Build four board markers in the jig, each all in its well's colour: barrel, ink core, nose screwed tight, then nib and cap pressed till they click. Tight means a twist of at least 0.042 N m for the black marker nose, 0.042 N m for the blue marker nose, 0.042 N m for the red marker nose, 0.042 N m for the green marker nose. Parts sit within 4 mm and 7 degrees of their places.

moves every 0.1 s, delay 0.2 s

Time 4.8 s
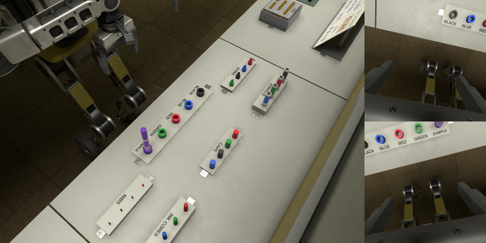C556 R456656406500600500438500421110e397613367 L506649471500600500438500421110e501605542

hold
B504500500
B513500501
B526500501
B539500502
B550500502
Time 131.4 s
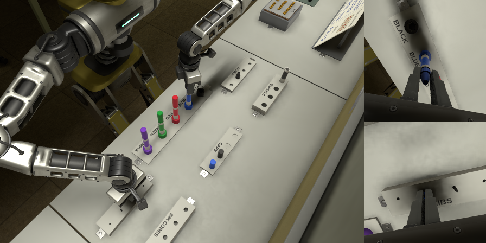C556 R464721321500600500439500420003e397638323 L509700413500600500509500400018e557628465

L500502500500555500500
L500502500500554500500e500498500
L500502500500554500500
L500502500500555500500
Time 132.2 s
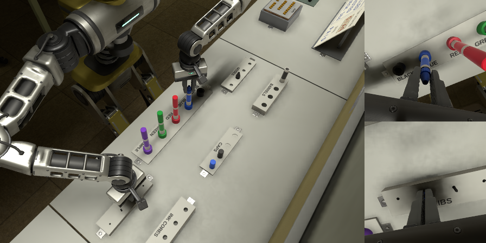C556 R464721321500600500439500420003e397638323 L509701413500600500400500497018e557627465

L500502500500529500510
L500502500500505500508
L500502500500483500500
L500500500500464500500e500498500
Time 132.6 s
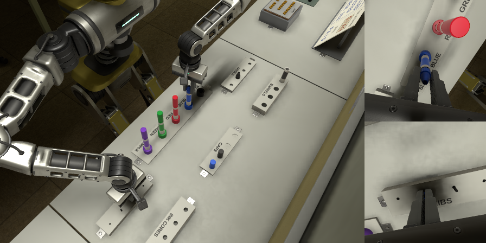C556 R464722321500600500439500420003e397638323 L509701413500600500412500548027e557627465

L500500500500452500500
L500500500500447500500
L500500500500445500500
L500500500500445500500
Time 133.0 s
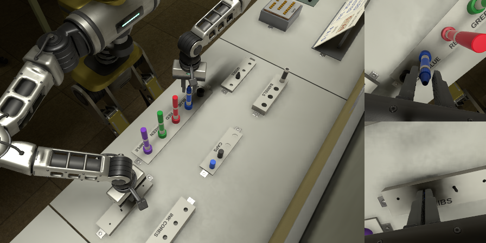C556 R464722321500600500439500420003e397638323 L509701414500600500400500492026e557628465

L500500500500445500500e500499500
L500500500500445500500
L500500500500445500500
L500500500500445500500
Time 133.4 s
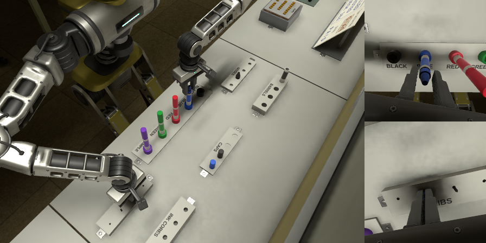C556 R464722321500600500439500420003e397639323 L509701413500600500439500421026e557628464

L500500500500445500500
L500500500500445500500e500499500
L500500500500445500500
L500500500500446500500
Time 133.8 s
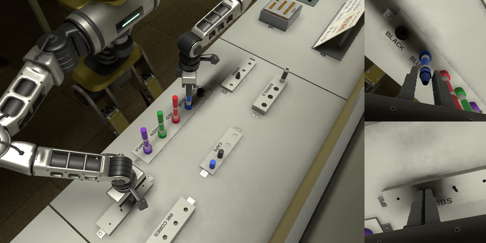C556 R464721321500600500439500420003e397638323 L509701414500600500517500401026e557629465

L500500500500446500500
L500500500500445500500
L500500500500445500500e499500499
L500500500500445500500
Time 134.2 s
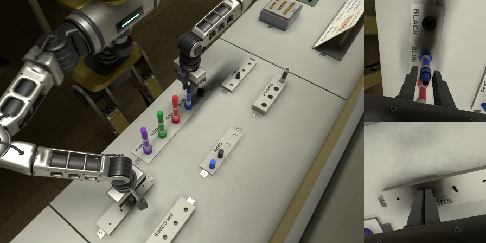C556 R464722321500600500439500420003e397638323 L509701413500600500584500446026e557630465

L500500500500445499500
L500501501500445499500
L500500500500445500500e500500500
L500500500500445500500
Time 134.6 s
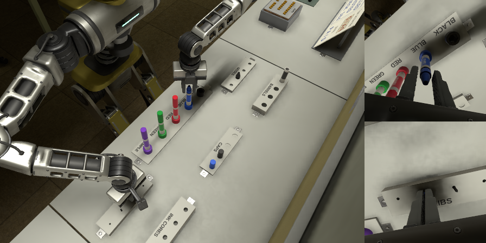C556 R464722321500600500439500420003e397638323 L509701413500600500597500526026e557631465

L500500500500445500500
L499500500500446500500
L500500500500446500500
L500500500500445500500e501500502
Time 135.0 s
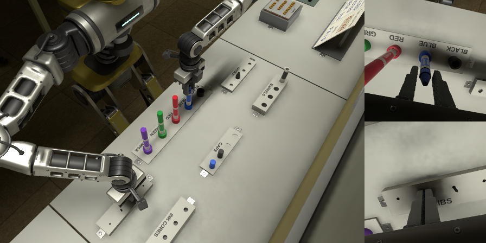C556 R464722321500600500439500420003e397638323 L509701414500600500546500589026e557632465

Re499500500 L500500500500447500500
L500500500500458500500
L500500500500470500500
L500501500500484500500
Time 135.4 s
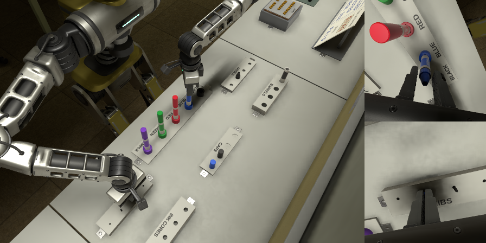C556 R464721321500600500439500420003e397638323 L509701414500600500470500595026e557632466

L500500500
hold
hold
L500500500500511500488
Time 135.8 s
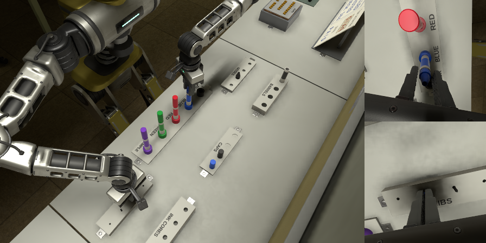C556 R464722321500600500439500420003e397638323 L509701414500600500451500587026e557632466

L500500500500523500500
L500500500500536500500
L500500500500547500500
L500500500500551500500
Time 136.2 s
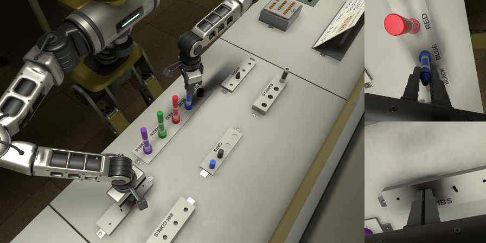C556 R464722321500600500439500420003e397638323 L509701414500600500481500598018e557632466

L500500500500552500500e498495497
L500500500500553500500
L500500500500553500500
L500500500500552500500
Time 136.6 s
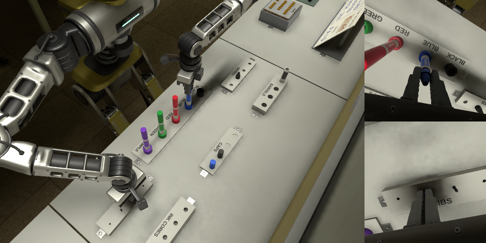C556 R464722321500600500439500420003e397638323 L509701414500600500556500583018e557631465

L500500499500552500500
L500500499500552501500e500496500
L500500500500552501500
L499500500499553500500
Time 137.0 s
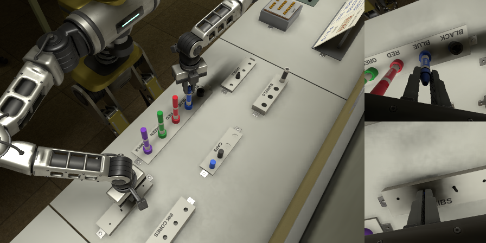C556 R464721321500600500439500420003e397638323 L509701414500600501598500518018e557630465

L499500500499553500500
L500500500500552500500
L500500500500552501500e499496500
L500500500500552501500
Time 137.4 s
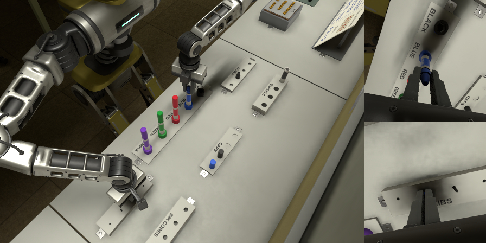C556 R464722321500600500439500420003e397638322 L509701414501600500582499443018e557630465

L499500500500553500500
L499500500500553500500
L500500500500552500500
L500500500501552501500e500497500
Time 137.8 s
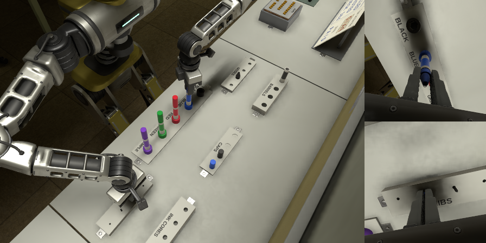C556 R464721321500600500439500420003e397638323 L509701414501600500516500401018e557629465

L500500500501552500500
L500500500500553500500
L500501500500553500500
L500501500500552500500
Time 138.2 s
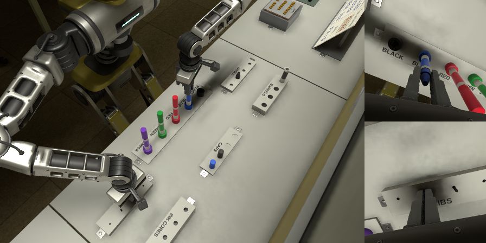C556 R464722321500600500439500420003e397638323 L509701413500600500441500419018e557628465

L500500500500552500500e498496498
L500500500500552500500
L500500500500551500500
L500500500500541500500
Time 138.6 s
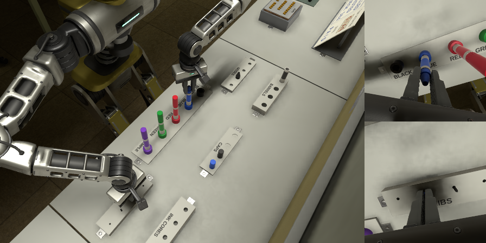C556 R464722321500600500439500420003e397638323 L509701413500600500401500485018e557627465

L500500500500527500510
L500500500500505500508
L500500500500483500500
L500500500500465500500
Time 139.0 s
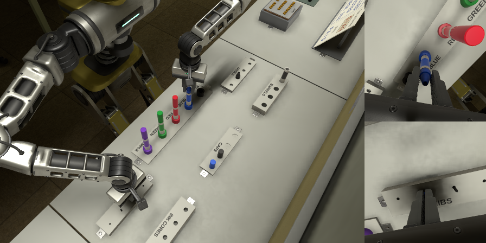C556 R464722321500600500439500420003e397638323 L509701414500600500403500524026e557627465

L500500500500453500500e500498500
L500500500500448500500
L500500500500448500500
L500500500500448500500
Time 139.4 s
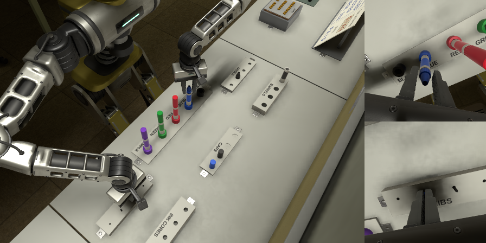C556 R464722321500600500439500420003e397638323 L509701414500600500408500461026e557627465

L500500500500447500500
L500500500500447500500e499499498
L500499500500448500500
L500499500500448500500
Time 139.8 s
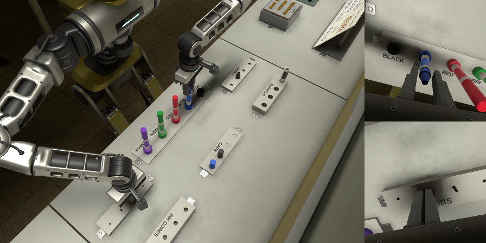C556 R464721321500600500439500420003e397638323 L509701414500600500463500407026e557628464

L500500500500448500500
L500500500500448500500e500501500
L500500500500447500500
L500500500500447500500
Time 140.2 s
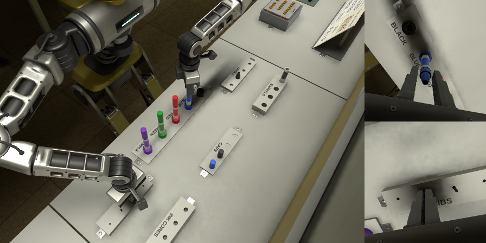C556 R464722321500600500439500420003e398638322 L509701414500600500540500408026e557629464

L500500500499448500500
L500500500499448500500e500499501
L500500500500448500500
L500499500500448500500
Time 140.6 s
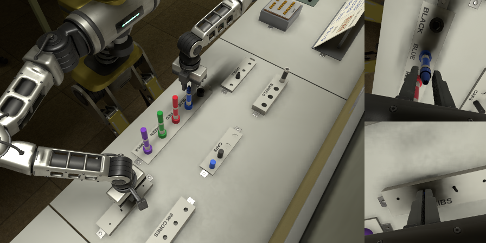C556 R464722321500600500439500420003e397638323 L509701414500600500593500464026e557630465

L500499500500447500500
L500500500500447500500
L500500500500448500500e500500500
L500500500500448500500
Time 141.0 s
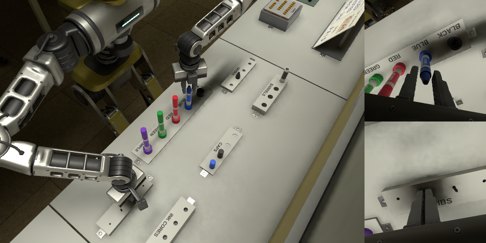C556 R464721321500600500439500420003e397638323 L509701414500600500591500542026e557631465

L500500500500448500500
L500500500500447500500
L500500500500447500500e500500500
L500500500500448500500
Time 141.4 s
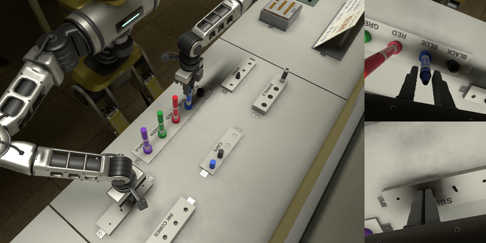C556 R464722321500600500439500420003e397638323 L509701413500600500534500594026e557632465

L500499500500450500500
L500499500500459500500
L500500500500471500500
L500501500500484500500
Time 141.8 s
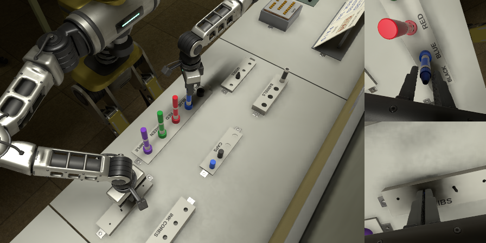C556 R464722321500600500439500420003e397638323 L509701413500600500464500593026e557632466

hold
L500500500
hold
L500500500500503500489
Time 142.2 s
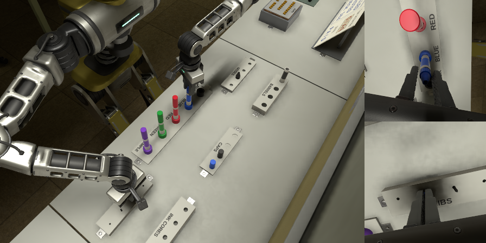C556 R464722321500600500439500420003e397638323 L509701413500600500451500587026e557633466

L500500500500515500500
L500500500500528500500e500496500
L500500500500541500500
L499500500500551500500
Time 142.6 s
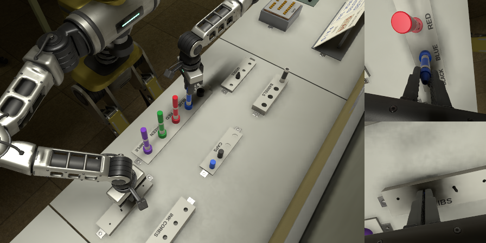C556 R464722321500600500439500420003e397638323 L509701413500600500471500596018e557632466

L500500500500554500500e500496500
L500500500500555500500
L500500500500555500500
L500500500500555500500
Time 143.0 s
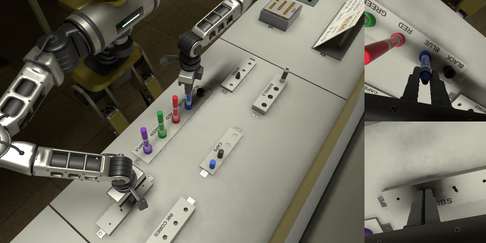C556 R464722321500600500439500420003e397639323 L509701414500600500548500588018e557631465

L500500500500555500500e499497498
L500500500500555500500
L500500500500555500500
L500501500500555500500
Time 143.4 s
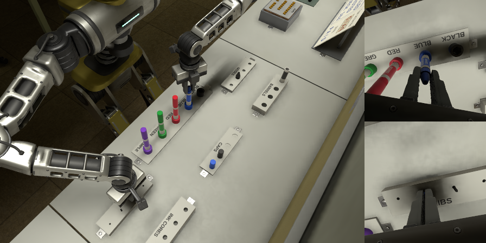C556 R464721321500600500439500420003e398638322 L509701414500600500597500524018e557630465

L500500500500555500500
L500500500500555500500e499496499
L500500500500554501500
L500500500500554501500
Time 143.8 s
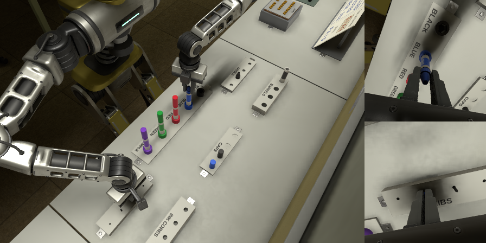C556 R464722321500600500439500420003e398638322 L509701414501600500583500444018e557629465

L500500500500555500500
L499500500500555500500e499496498
L500500500500555500500
L500500500500555500500
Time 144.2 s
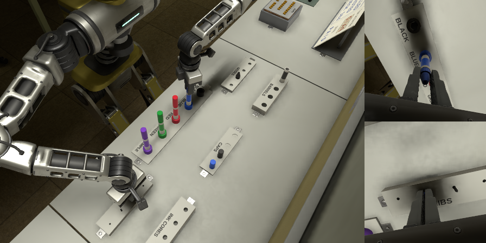C556 R464721321500600500439500420003e397638322 L509701414500600500515500401018e557628465

L500500500500555500500
L500500500500555500500
L500500500500555500500
L500500500500555500500e498496498
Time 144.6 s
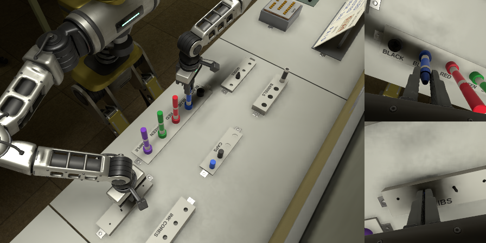C556 R464722321500600500439500420003e398638322 L509701414501600500437500422018e557628465

L500500500501555500500
L500500500501553500500
L500500500500546500500
L500500500500534500510
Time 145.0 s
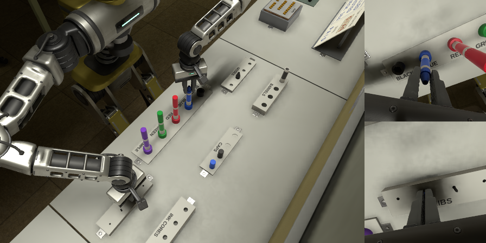C556 R464722321500600500439500420003e398638322 L509701414500600500400500493018e557627464

L500500500500506500508
L500500500500478500500
L500500500500459500500e500499500
L500500500500450500500
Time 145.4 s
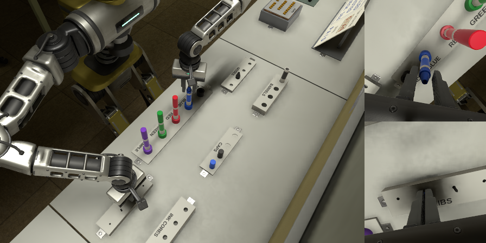C556 R464722321500600500439500420003e397638322 L509701414500600500400500505026e557628465

L500500500500446500500
L500500500500445500500
L500500500500445500500e501500501
L500500500500445500500
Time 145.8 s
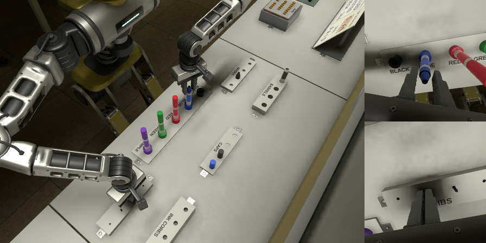C556 R464721321500600500439500420003e397638323 L509701414500600500426500433026e557628465

L500500500500445500500
L500500500500445500500e500500500
L500500500500445500500
L500500500500445500500
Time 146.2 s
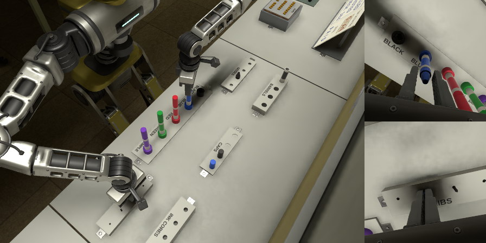C556 R464722321500600500439500420003e397638323 L509701414500600500500500400026e557628465

L500500500499445500500
L500499500499445500500e500500501
L500499500500445500500
L500500500500445500500
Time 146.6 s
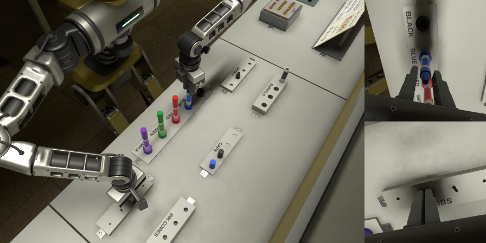C556 R464721321500600500439500420003e397638323 L509701414500600500574500432026e557629465

L500500500500445500500
L500500500500446500500e500500500
L500500500500446500500
L500500500500445500500
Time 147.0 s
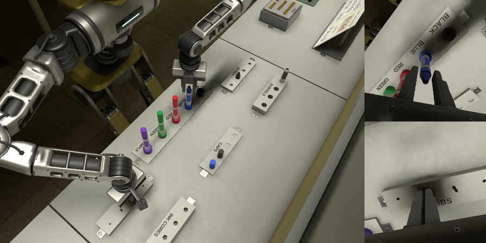C556 R464722321500600500439500420003e397638323 L509701414500600500600500509026e557630465

L500500500500445500500
L500500500500445500500e500500500
L500500500500445500500
L499500500500445500500
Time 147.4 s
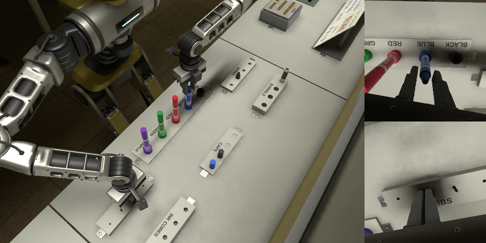C556 R464722321500600500439500420003e397638323 L509701414500600500561500579026e557631465

L499500500500445500500
L500500500500447500500e500500500
L500500500500454500500
L500500500500464500500
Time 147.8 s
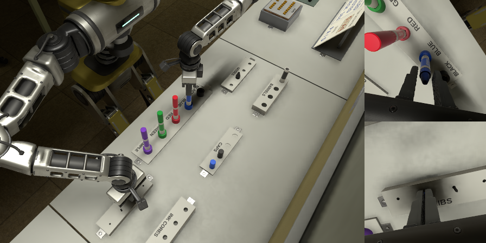C556 R464722321500600500439500420003e397638323 L509701414500600500483500599026e557632465

L500500500500480500500
L500500500500493500500
L500500500
hold
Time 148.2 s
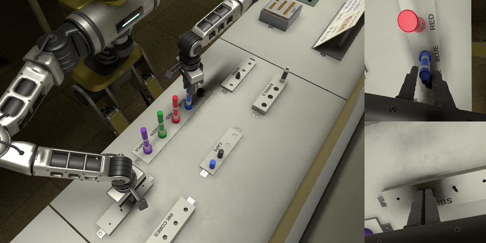C556 R464722321500600500439500420003e397638323 L509701414500600500451500587026e557632466

L500500500500502500488
L500500500500512500500
L500500500500524500500
L500500500500538500500
